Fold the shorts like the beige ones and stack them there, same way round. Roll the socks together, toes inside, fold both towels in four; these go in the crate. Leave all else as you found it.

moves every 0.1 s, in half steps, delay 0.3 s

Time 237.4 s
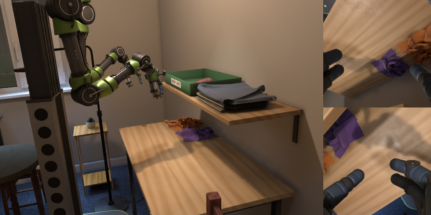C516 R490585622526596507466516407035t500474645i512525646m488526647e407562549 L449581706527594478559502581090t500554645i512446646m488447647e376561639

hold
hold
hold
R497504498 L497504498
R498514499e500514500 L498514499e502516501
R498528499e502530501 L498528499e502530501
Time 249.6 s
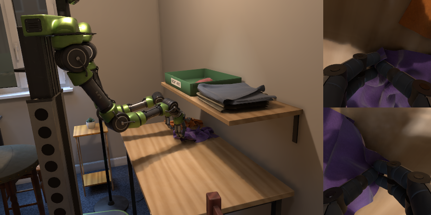C516 R520656640511599503441509420000t500493646i512504647m488503647e436604571 L508656681512599503586489549000t500508645i512496647m488494647e402614656

hold
R483494485502500497500 L483494490501500498500
R468490472501500494500 L469488482501500494500
R454484459502500492500 L453482473502500492500
R448478454502500492500 L449478468503500490500
R448474451503500490500 L447474464503500490500
R449472449503500490500 L448472463503500490500
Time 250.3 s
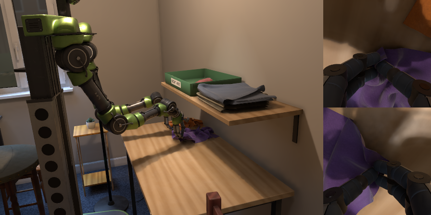C516 R518655638513599503441510420000t500493646i512504647m488503647e433605569 L505655679513599503586487549000t500508645i512496647m488494647e399614655

R451468446503500490500 L448468463503500490500
R453464445503500490500 L449464461503500490500
R456460444502500492500 L454460459502500492500
R461454445501500494500 L458454457501500494500
R468448444 L462448457
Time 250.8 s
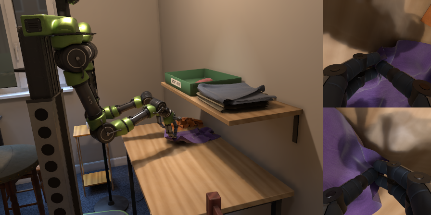C516 R507649627520598506442517420000t500493646i512504647m488503647e420612559 L494649671520598506585479549000t500508645i512496647m488494647e385615653

R472442444 L468444456
R476438446 L472438456
R477436447 L475436455
R485434447 L480434456
R486436448 L484436456
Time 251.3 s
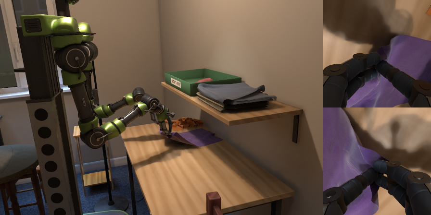C516 R500638615524597507443520420000t500493646i512504647m488504647e410614550 L486638662524597507584476548000t500508645i512496647m488494647e376614653

R491440448500502500500 L489438459
R493442452500504500500 L492442458
R497446454 L493446461
R497448457500504500500 L495448460
R499452458500504500500 L498452464
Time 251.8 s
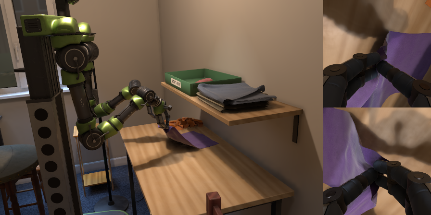C516 R497625604524597507443520421000t500493646i512504647m488504647e407615548 L483625653524597507584476548000t500508645i512496647m488494647e379615654

R500454461500504500500 L500454465
R502458464 L501458470
R504462470499504502500 L502462473
R502474480 L501474482
hold
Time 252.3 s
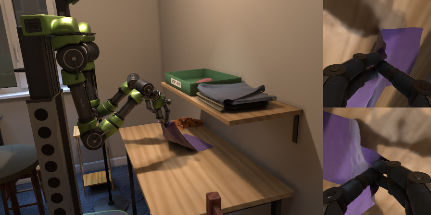C516 R497615595524597507440520422000t500493646i512504647m488504647e409614548 L483614645524597507584476548000t500508645i512496647m488494647e387615653

R498496496500500500500
hold
hold
hold
hold
hold
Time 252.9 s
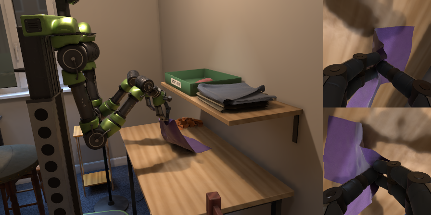C516 R498611592523597507439520423000t500493646i512504647m488504647e412614549 L483610642524597507584476548000t500508645i512496647m488494647e391615651

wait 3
R497498501 L498498499
R497488501e500490500 L498488499e500490500
R497474501e500476500 L498474499e500476500
R498456499e502460501 L498456499e503460499
R498442499e508450502 L498442499e506452497
R498438499e508448502 L497438501e506448497
R498440499e505448503 L497440501e505448499
